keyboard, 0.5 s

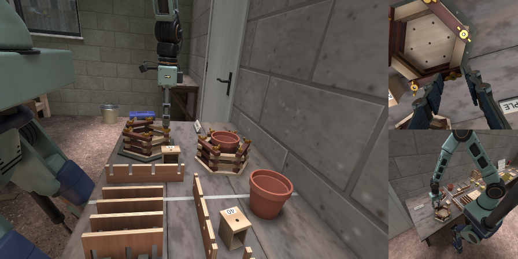R -83 234 657, 0 100 0, -13 0 99, 38. Base. Camera 334, 3 38 92, 100 -8 0

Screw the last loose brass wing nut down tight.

> q44 x32
